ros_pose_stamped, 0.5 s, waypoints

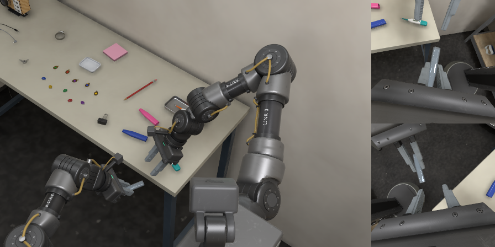R 440 -301 952, 30 46 -83, 84 -53 1, 46. L 460 -202 916, -26 -54 -80, -90 43 0, 18. Camera -122 399 2280, 34 -53 -78, -81 -59 5
right_pose: {position: {x: 0.4402, y: -0.3011, z: 0.9525}, orientation: {x: -0.838, y: -0.463, z: -0.254, w: 0.135}}
right_gripper: {position: 0.0464}
left_pose: {position: {x: 0.4602, y: -0.2024, z: 0.9158}, orientation: {x: 0.504, y: -0.803, z: 0.169, w: 0.270}}
left_gripper: {position: 0.0180}

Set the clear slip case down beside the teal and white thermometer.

right_pose: {position: {x: 0.4321, y: -0.2605, z: 0.9578}, orientation: {x: -0.811, y: -0.508, z: -0.245, w: 0.155}}
left_pose: {position: {x: 0.4601, y: -0.2026, z: 0.9156}, orientation: {x: 0.500, y: -0.803, z: 0.172, w: 0.275}}
left_gripper: {position: 0.0000}
